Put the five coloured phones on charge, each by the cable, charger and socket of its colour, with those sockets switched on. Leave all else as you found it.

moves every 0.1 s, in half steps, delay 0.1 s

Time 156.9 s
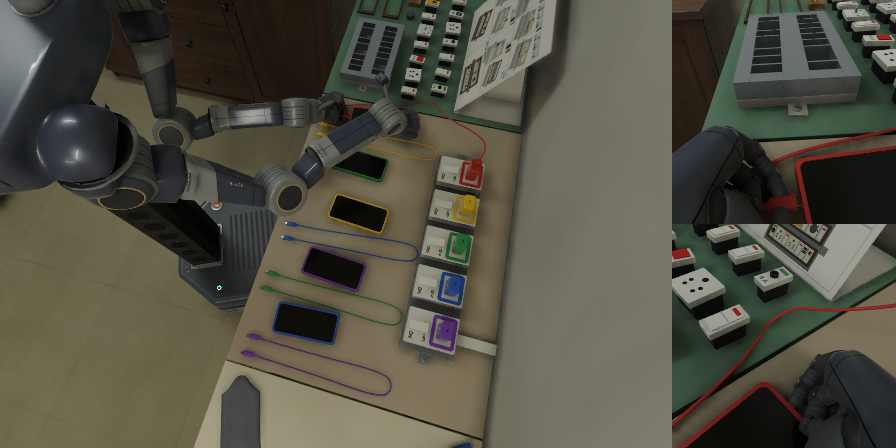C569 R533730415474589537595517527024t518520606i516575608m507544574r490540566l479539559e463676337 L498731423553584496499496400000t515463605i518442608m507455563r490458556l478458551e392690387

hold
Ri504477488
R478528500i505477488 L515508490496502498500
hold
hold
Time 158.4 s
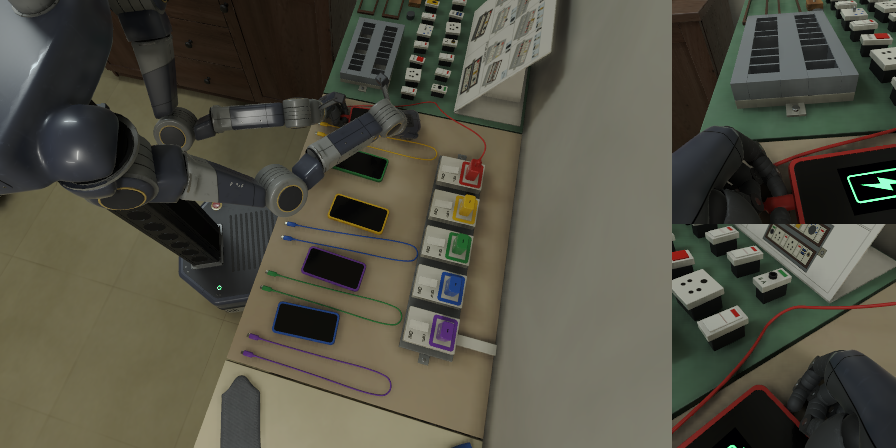C569 R533730415474589537595516527019t516522605i517570605m507544574r490540566l479539559e462676337 L498731423553585497498497400000t514463605i518442608m507455563r490458556l478458551e393690387

R483526500i502486496 L506504498t504507503i500494499m499501508r501503506l501502507
R486524497t496497502i502488496 L504502499t504508502i499493500m499500506r500501508l500502504
R492520498498496501500i501490497 L499500503t503508502i499493501m500500502r500500507
R493514497498494501500i501492497 L499502503t504507501i499497500m500500502l500500502
R496502498497492499500i500494498 L499502503t504506501m500500502r500499505
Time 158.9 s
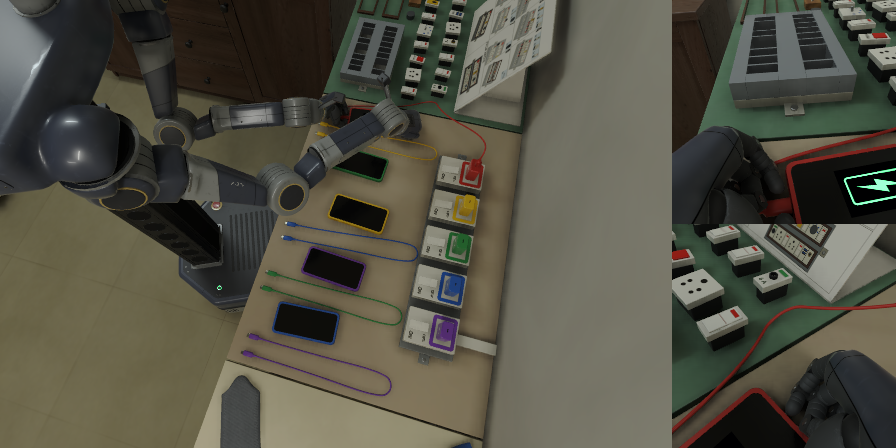C569 R534730415473589537594517528020t517519606i518566606m507544574r490540566l479539559e463675337 L498731422553585496497497400009t516469606i518435608m506456571r490461564l478461556e393690387

R502484499499492498500t498504501i500496500 L497498502i500501500m500500503
R506458498502492499500t501505500i500501501 L492490503t505504502r500498504l500500501
R513434494502490499500t503505500i499505503 L485478503t502502501i500501500m500500501r500499501
R517418479501484497500t503506499i499505502 L480460502t500495499i501504498m500500498r500500497l501500500e485502503
R513412462502478496500t501505500 L480450502499504498500t498498500i500499500m499500500r500500498l501501501e485502503
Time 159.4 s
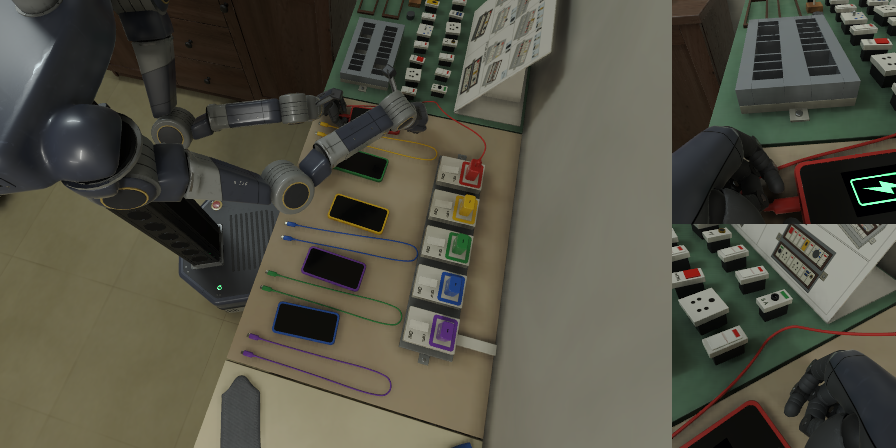C569 R536719413470589534592517536016t516524607i518566607m507544574r490540566l479539559e466672337 L496727423553585495497496400013t519474607i518435608m506456574r490459568l478460559e391690387

R499422450504472495500t501506498i501494498m500500499r500500499 L486452500500516500500i500499500m500500501
R478438444504468495500t501514494i503484493m500500497r500500497l500500498 L490458500501528502500t499501500
R447462442504464495500t500503499i500496499m500500499r500500499l500501500 L494470502501542502500
R421482443505464497500t501510497i501493498m500500498r500501498l500501498e470540443 L498480504501552502500
R405494444503464498500t499493503i498509504m500500502r500500502l500500501e458546444 L499486503501558502500
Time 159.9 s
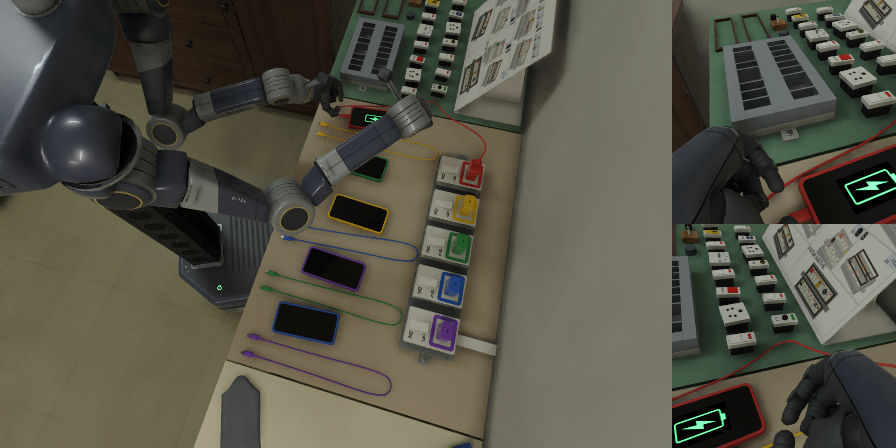C569 R530703398466590527578510562001t518535604i519558604m507543573r490540564l479539559e467673326 L494717423549585482471496404011t517472606i518435607m506457575r490459567l479461560e386693392

R399502446503464498500e451548454 L501488502501560502500
R399514453506464498500t500492503 L500488500501562502500
R401526462506464498500 L499490498500562500500
R401544476504464499500 L501492497500562500500
R403556487504464499500 L500494493501560502500
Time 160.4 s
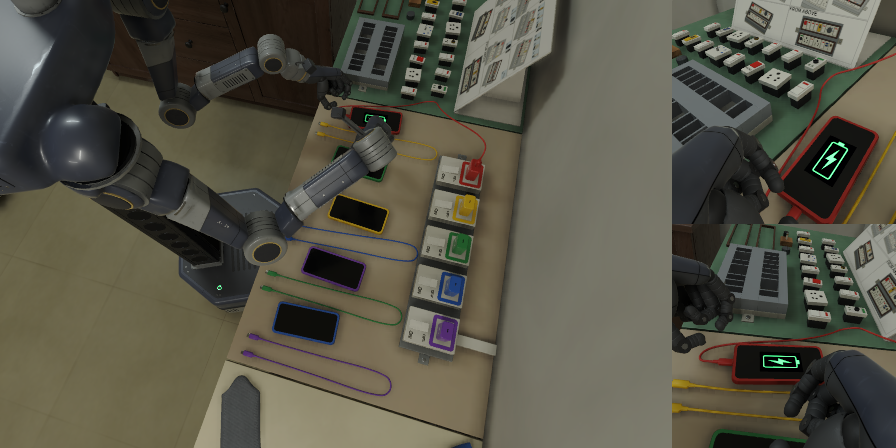C569 R500708385461590519551504586010t518529607i518565607m507543574r490540566l479539559e448689313 L494713422528586458420497440011t517472606i518435607m506457575r490459567l479461560e386700418

R411560491504466499500 L499496491501560502500
R422554496504470499500 L499500491500562500500e526496608
R443538498503478501500 L498502490500562500500e530486613
R466524497501488502500 L498502490500560500500e534478608
R486510497500494500500 L500504490500560500500
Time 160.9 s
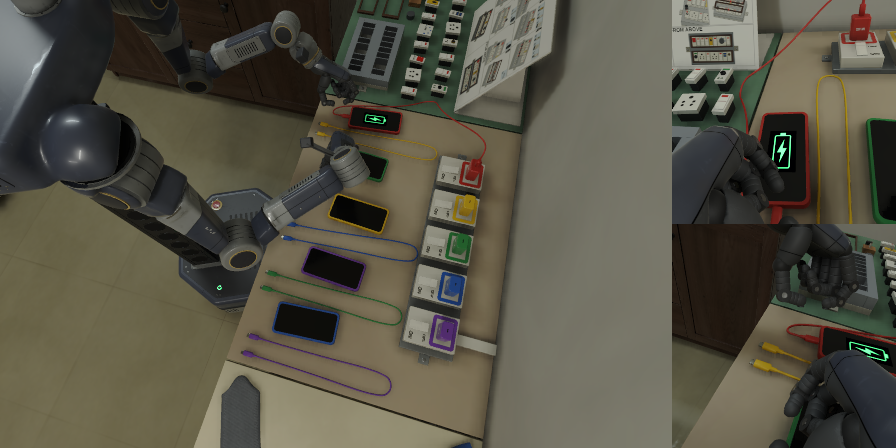C569 R482720383458590512529500596010t518529607i518565607m507543574r490540566l479539559e435696313 L493713420500587451400497495011t517472606i518435607m506457575r490459567l479461560e394698447

R494502499500498500500 L500508493500560500500
L501510494502560499500
L502510496501560497500
L501510494499560498500
L501508494499560498500
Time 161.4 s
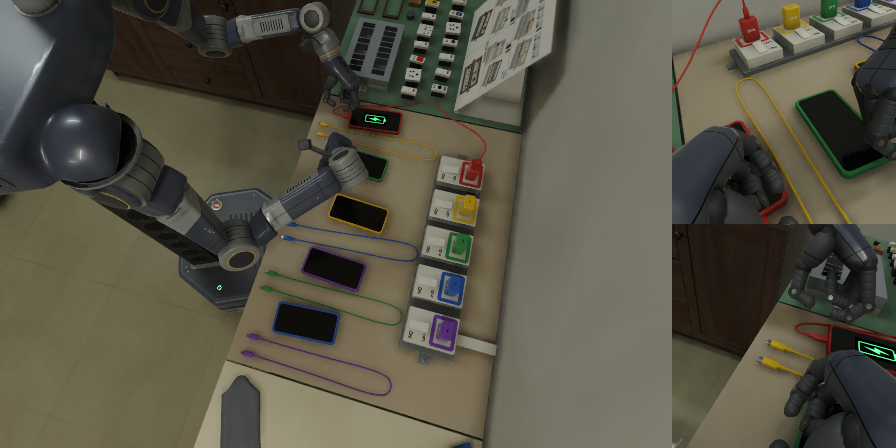C569 R482720383458590512528501596010t518529607i518565607m507543574r490540566l479539559e435696313 L493716419476588459411498546011t517472606i518435607m506457575r490459567l479461560e406690463

L501508494501560497500
L501510494501560497500
L500512493501560497500e577456505
L500510493501560497500e575454496
L498510494501560497500
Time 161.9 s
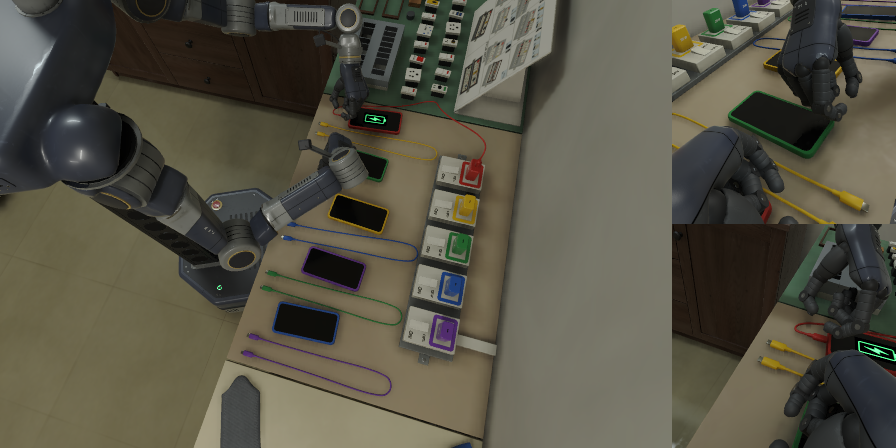C569 R482720383458590512528501596010t518529607i518565607m507543574r490540566l479539559e435696313 L493719418458589481456499590011t517472606i518435607m506457575r490459567l479461560e430676468

L498510494501560497500
L498510494501560497500
L498510494499558498500
L498510494499554498500
L497508495499548498500
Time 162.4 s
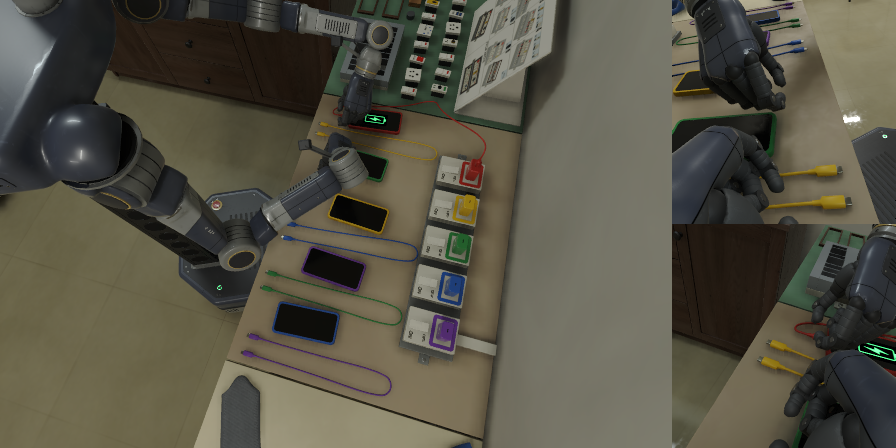C569 R482720383458590512528501596010t518529607i518565607m507543574r490540566l479539559e435696313 L492722418455589505511500599011t517472606i518435607m506457575r490459567l479461560e448667457

L497504495499534498500
L496502498501520497500
hold
L498500501500502500500
hold
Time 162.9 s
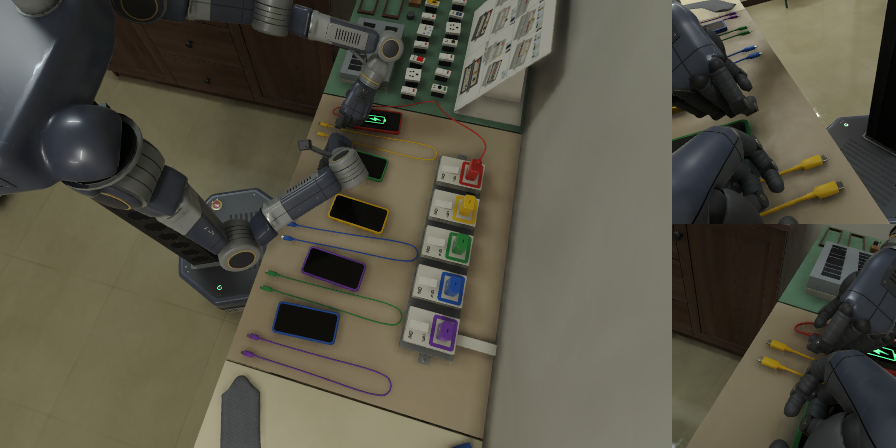C569 R482720383458590512528501596010t518529607i518565607m507543574r490540566l479539559e435696313 L492723417458590513529500596011t517472606i518435607m506457575r490459567l479461560e452664452

hold
hold
hold
L494498499
hold
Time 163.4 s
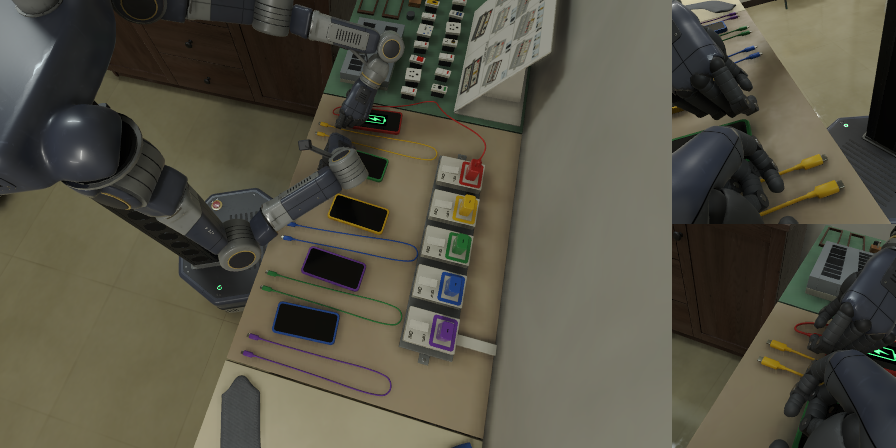C569 R482720383458590512528501596010t518529607i518565607m507543574r490540566l479539559e435696313 L492723417458590512529500596011t517472606i518435607m506457575r490459567l479461560e453664452

L494500499
hold
L497498499
hold
L497498499
